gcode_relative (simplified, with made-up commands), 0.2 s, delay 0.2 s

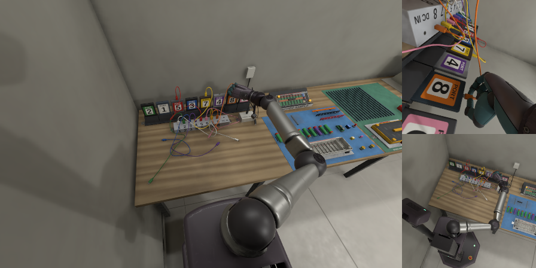R 758 -202 169, 97 -1 -25, 6 98 17, 0, tips 14 37 105, 19 56 108, 7 45 62, -11 43 56, -22 42 51. Base. Camera 14 138 760, 60 -12 -79, -19 -98 0

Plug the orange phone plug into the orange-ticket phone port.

G4 P0
